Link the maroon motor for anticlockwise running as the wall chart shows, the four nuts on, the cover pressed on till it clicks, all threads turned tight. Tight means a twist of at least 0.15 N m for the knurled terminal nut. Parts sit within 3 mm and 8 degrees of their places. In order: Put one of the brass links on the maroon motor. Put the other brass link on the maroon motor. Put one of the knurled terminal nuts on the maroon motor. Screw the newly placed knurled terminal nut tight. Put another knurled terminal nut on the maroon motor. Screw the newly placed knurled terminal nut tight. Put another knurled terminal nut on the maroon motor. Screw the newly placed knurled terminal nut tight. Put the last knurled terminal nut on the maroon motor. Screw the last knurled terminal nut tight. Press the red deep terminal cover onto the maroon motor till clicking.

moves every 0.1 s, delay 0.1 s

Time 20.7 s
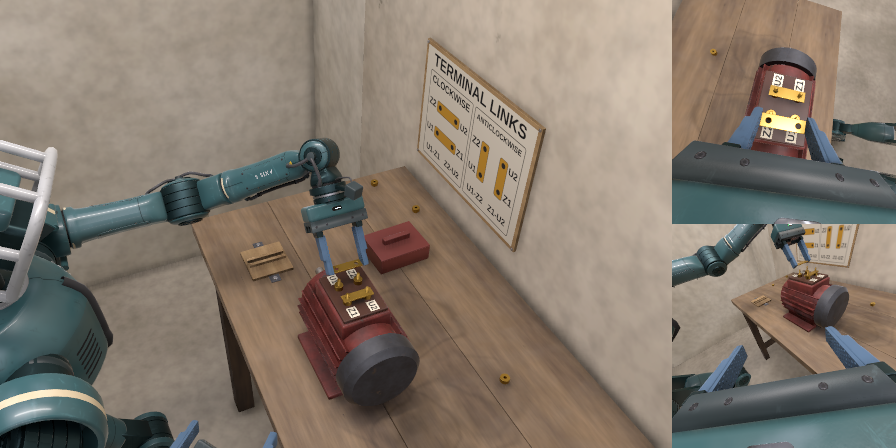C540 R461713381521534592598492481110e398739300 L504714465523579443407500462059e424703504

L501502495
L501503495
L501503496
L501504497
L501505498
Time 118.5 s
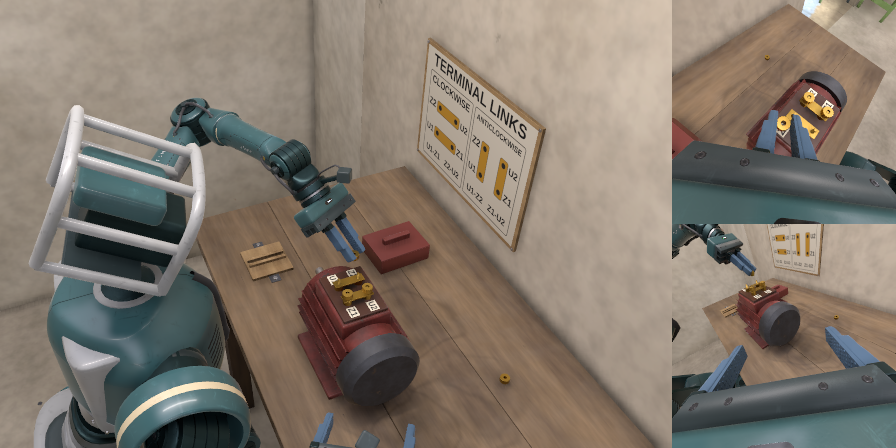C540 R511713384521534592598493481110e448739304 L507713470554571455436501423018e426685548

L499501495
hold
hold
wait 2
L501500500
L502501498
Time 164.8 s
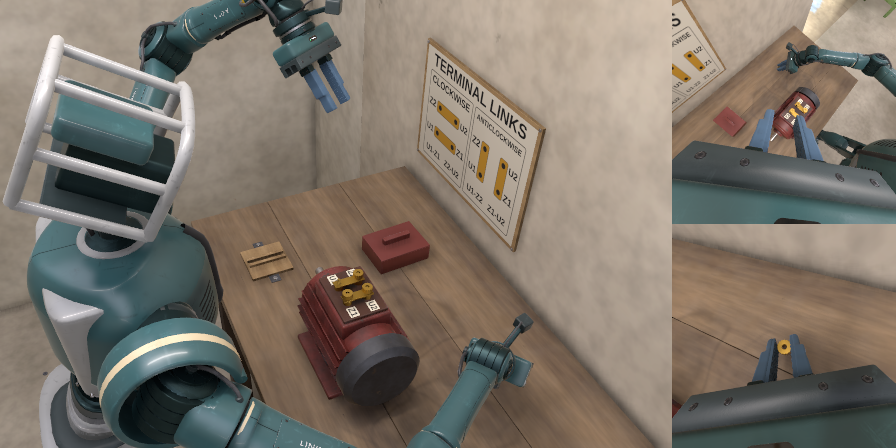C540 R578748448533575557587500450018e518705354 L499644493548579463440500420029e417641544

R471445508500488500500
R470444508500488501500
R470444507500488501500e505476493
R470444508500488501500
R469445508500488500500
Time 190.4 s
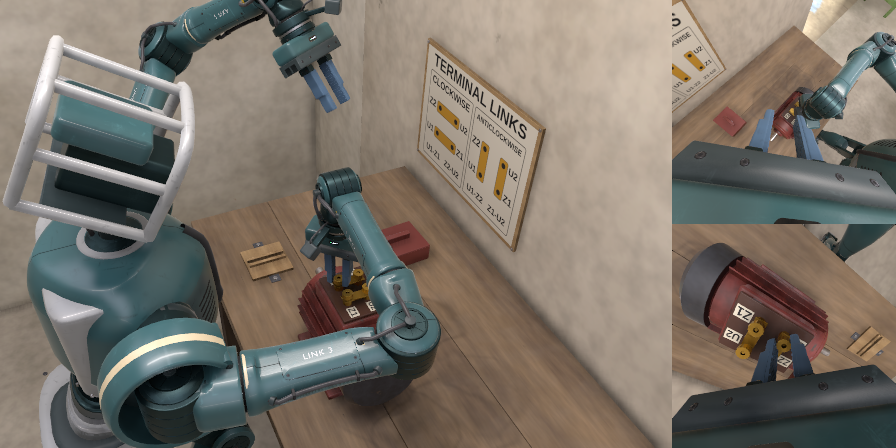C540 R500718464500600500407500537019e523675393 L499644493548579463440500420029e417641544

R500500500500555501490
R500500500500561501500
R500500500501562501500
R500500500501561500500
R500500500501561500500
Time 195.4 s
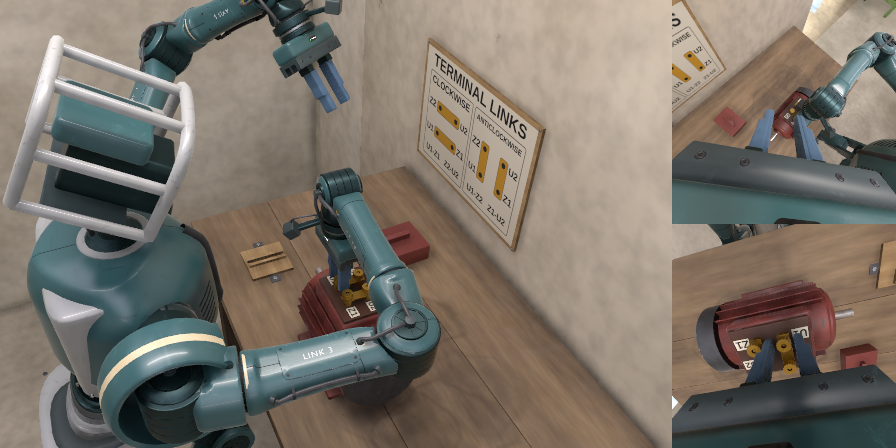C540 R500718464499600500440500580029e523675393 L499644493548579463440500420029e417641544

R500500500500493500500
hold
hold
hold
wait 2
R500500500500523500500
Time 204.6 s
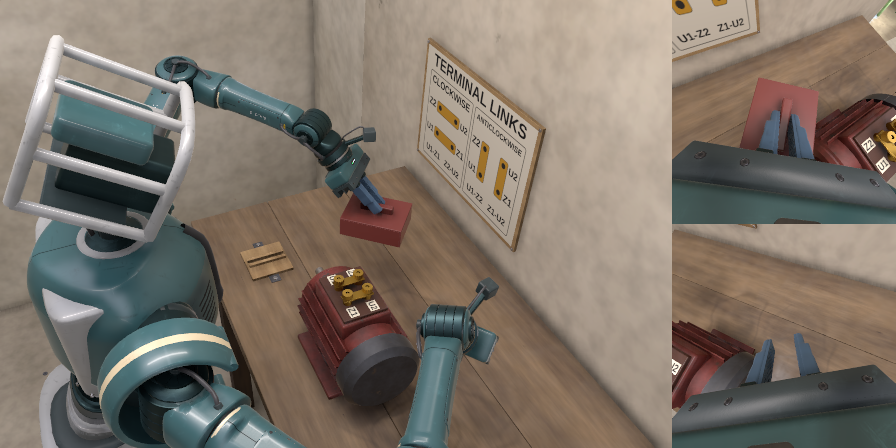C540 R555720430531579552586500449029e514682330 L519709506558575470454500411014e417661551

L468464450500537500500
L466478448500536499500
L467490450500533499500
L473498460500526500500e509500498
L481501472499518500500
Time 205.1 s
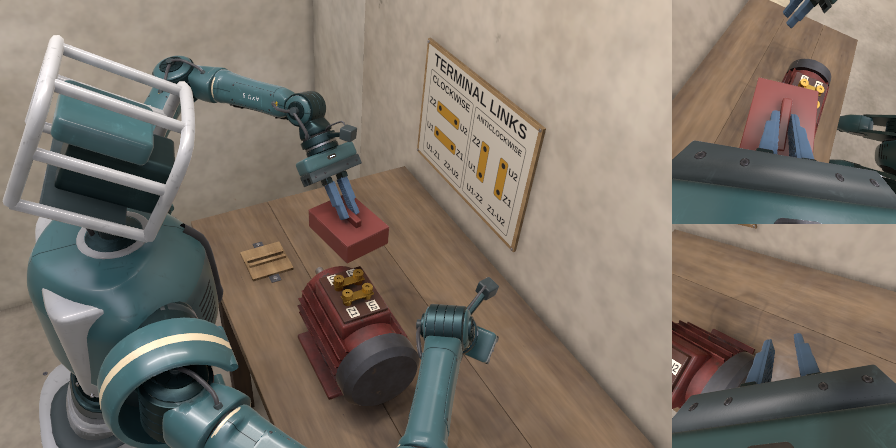C540 R556720430531579552586500449029e514682330 L502699482532575443412500452014e419662551

L490501485499509500500
hold
hold
L500499500500500500500
L500500499
L503500490
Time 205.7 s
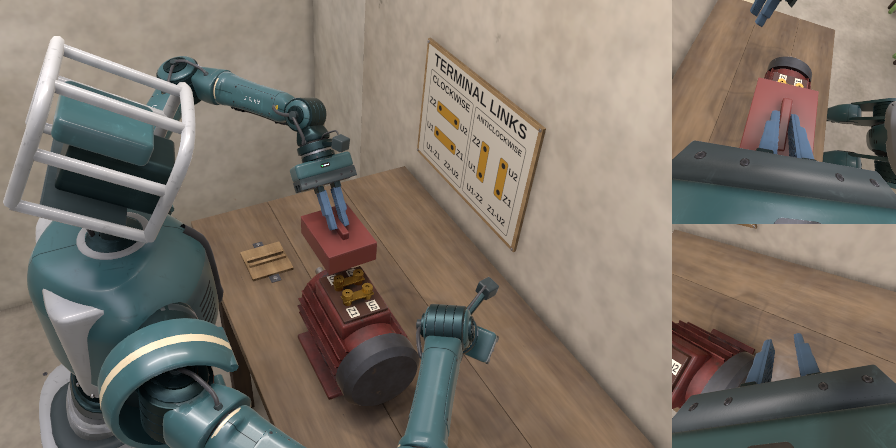C540 R555720430531579552586500449029e514682330 L499699478527575440409500459014e420662550

L507501478500501500500
L510502468500502500500
L512503465500502500500
L511504467
L509505472500501500500e523493488
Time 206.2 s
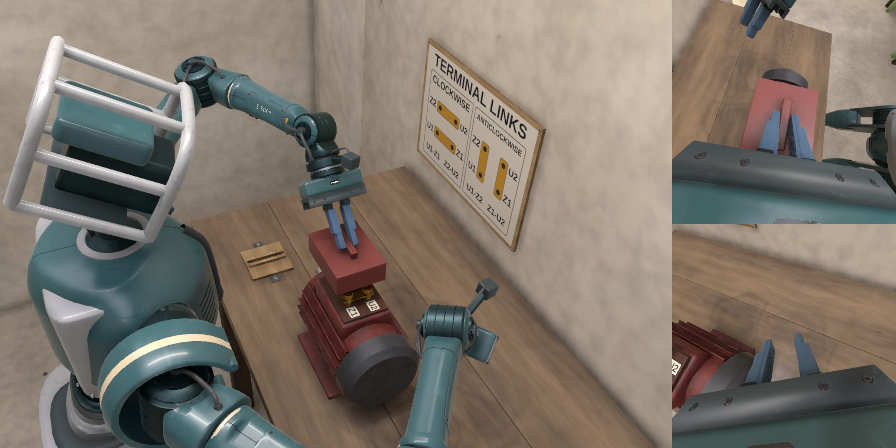C540 R556720430531579552586500449029e514682330 L504701463525575439408500461014e433659545

L505510483e515497492
L502515493e506502498
L500518499
L500516500
L500509500
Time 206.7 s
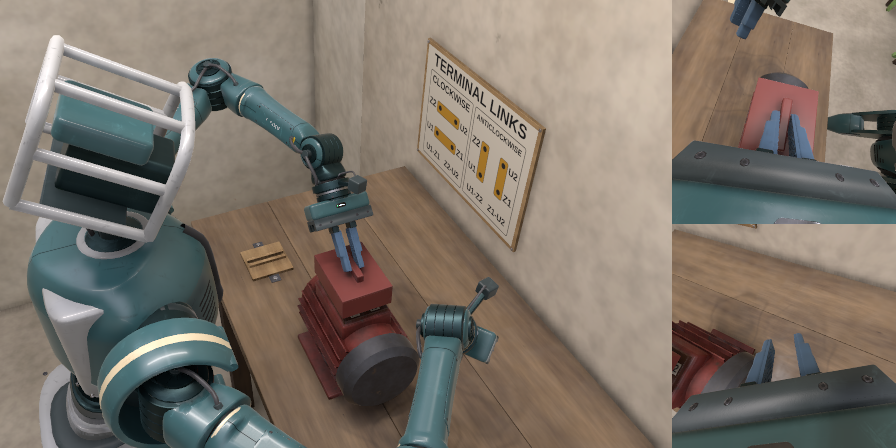C540 R556720430531579552586500449029e514682330 L506709458525575439408500462014e437660544

L499503500
hold
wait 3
L500500500
L500503500
L500505500
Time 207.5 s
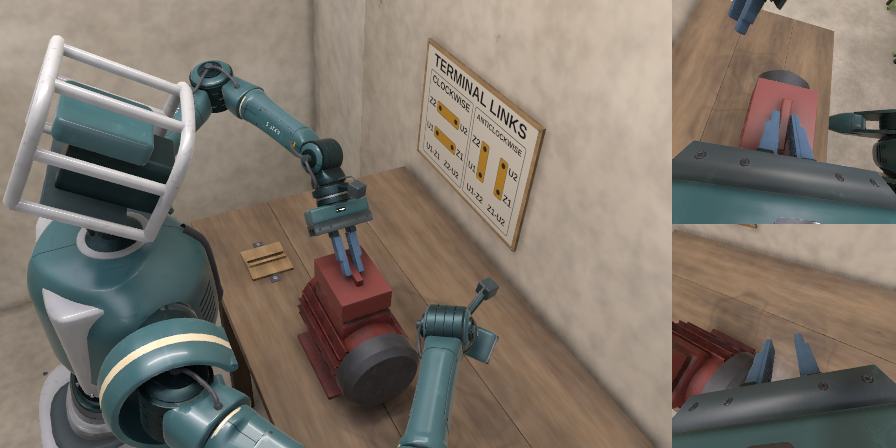C540 R555720430531579552586500449029e514682330 L506710458525575439408500462014e437661544

L500506500
L500505500
L500505500
L499505500
L499506500
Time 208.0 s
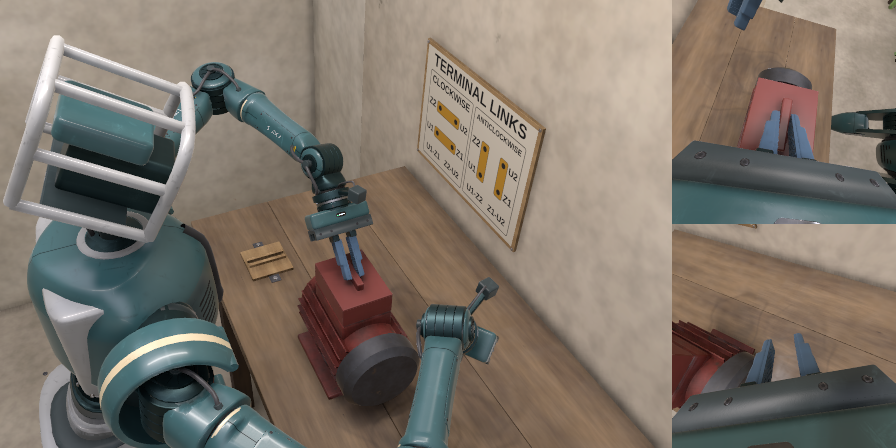C540 R556720430531579552586500449029e514682330 L506713458525575439408500462014e438662544

L499508500
L499510500
L499513500
L499515500
L498517500
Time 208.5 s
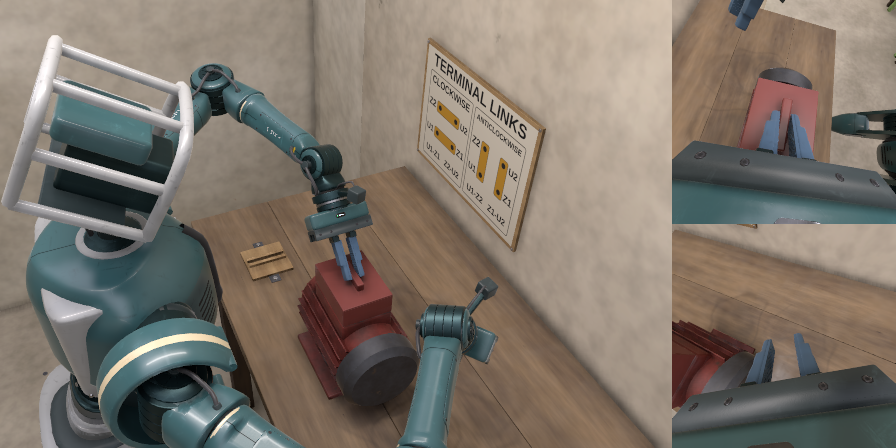C540 R555719429531579552586500449029e514682330 L506713458526574438408500462014e437663544

L498519500
L499500500501500501500
hold
hold
hold
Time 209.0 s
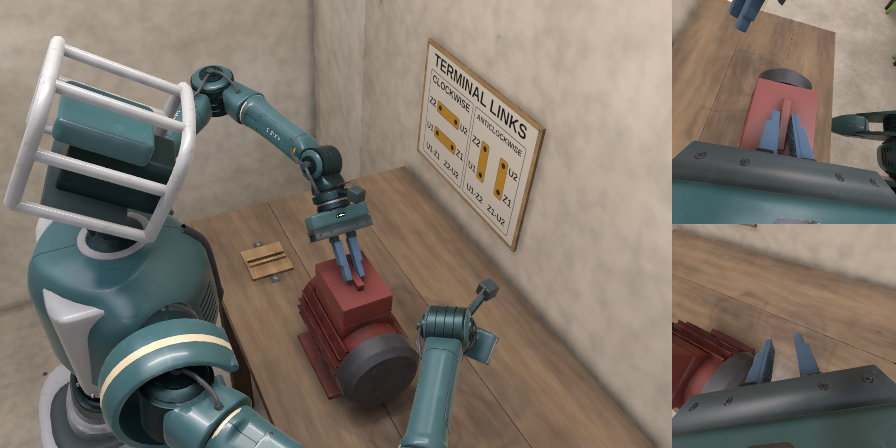C540 R556720430531579552586500449029e514682330 L506713458526574437408500462014e437664544

hold
hold
L498501500502501501526
hold
hold
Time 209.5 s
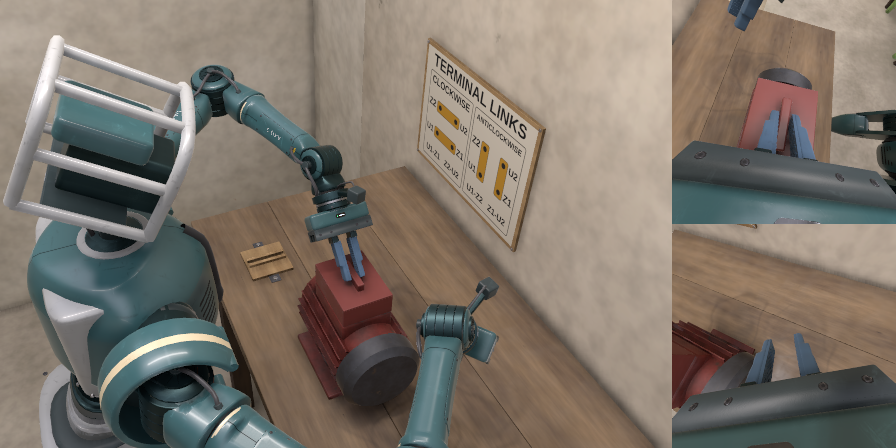C540 R555719430531579552586500449029e514682330 L506713458525574438407500462025e437663544

hold
hold
hold
L500494499
L500482499
L495469504
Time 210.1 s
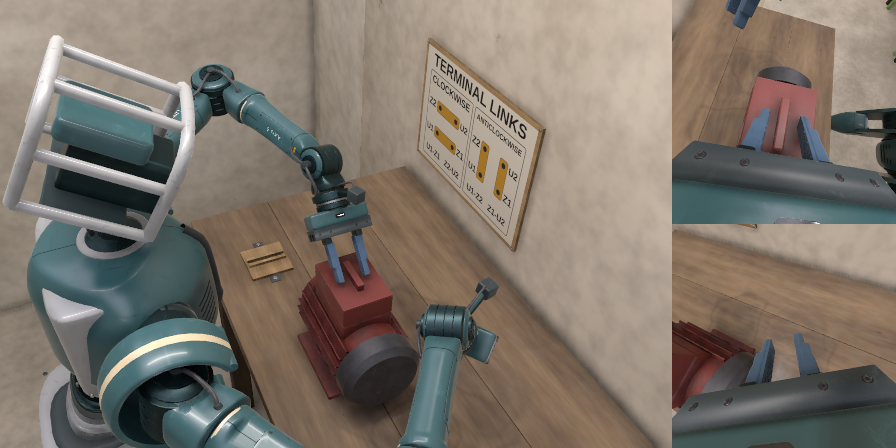C540 R555720430531579552586500449029e514682330 L505711458525575439407500462040e437662544

L485461514
L474460523
L467463529e456492514
L465467530
L466470529
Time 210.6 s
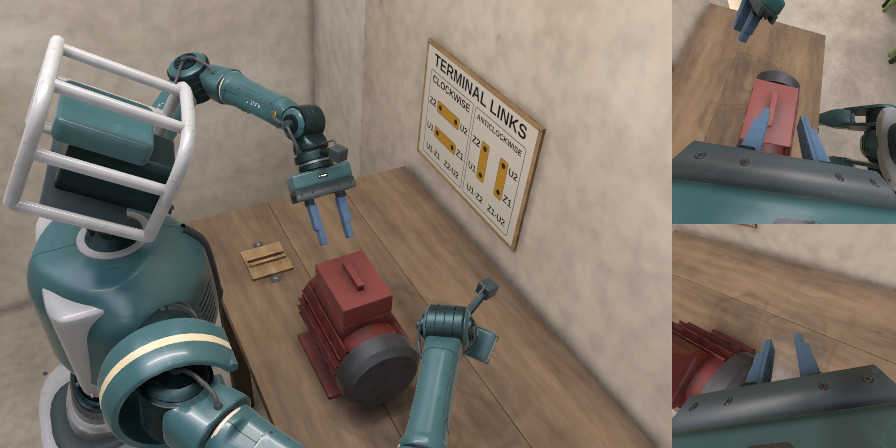C540 R555719430531579552586500449029e514682330 L494692468526575439407501462040e419657550

L472476524
L479482518
L488489511
L495495505
hold
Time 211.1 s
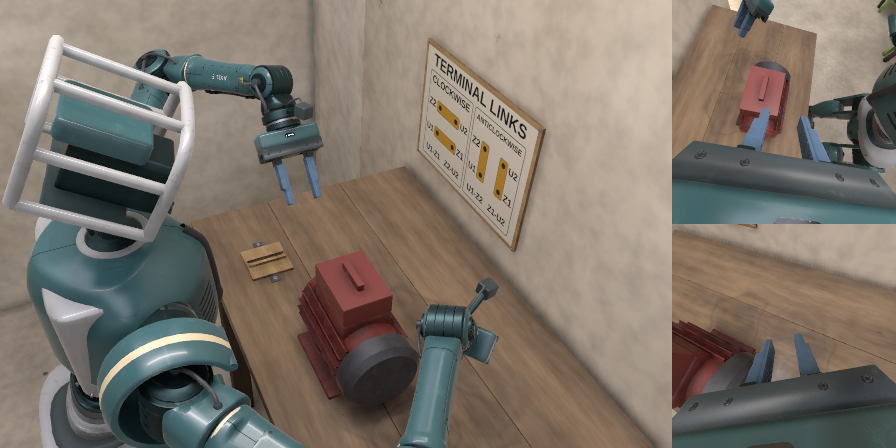C540 R555720430531579552586500449029e514682330 L483682478525575439407501462040e408659552

L500501500
L500501500499500500500
hold
hold
hold
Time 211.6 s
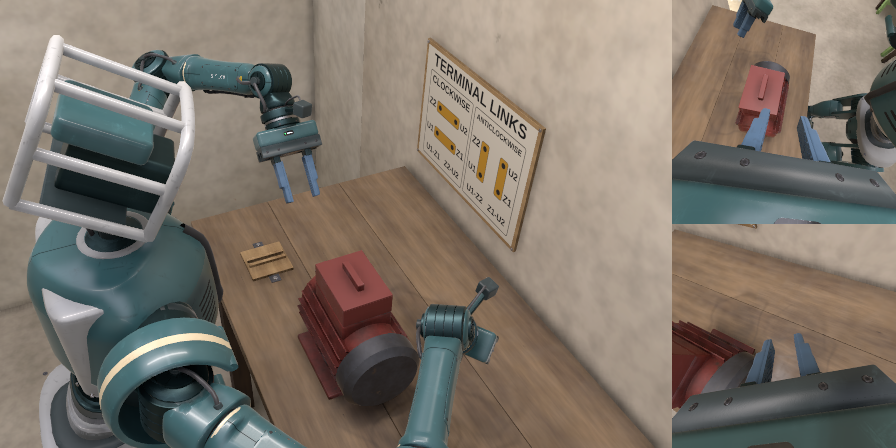C540 R555720430531579552586500449029e514682330 L483683478525575438407500462040e407659552

hold
hold
hold
hold
hold
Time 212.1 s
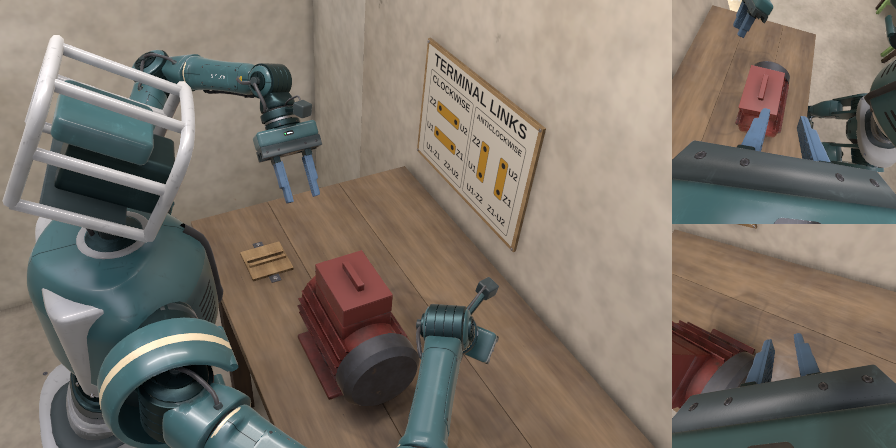C540 R555720430531579552586500449029e514682330 L483683478525575438407500462040e407659552

hold
hold
hold
hold
hold
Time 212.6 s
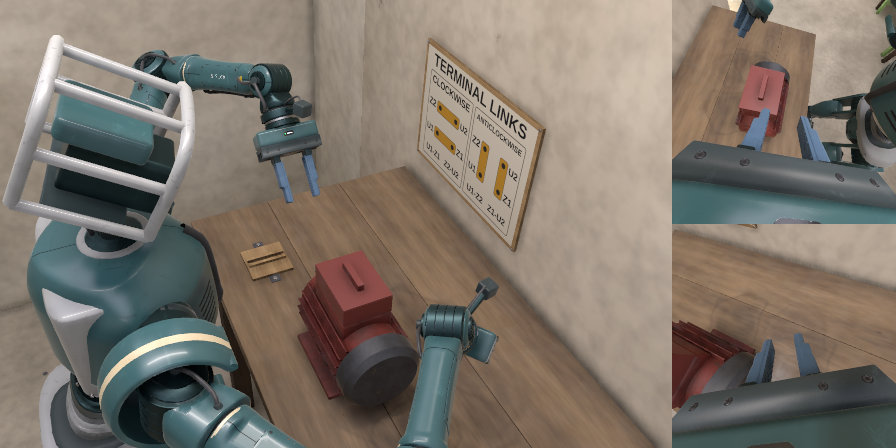C540 R555720430531579552586500449029e514682330 L483683478525575438407500462040e407659552

done
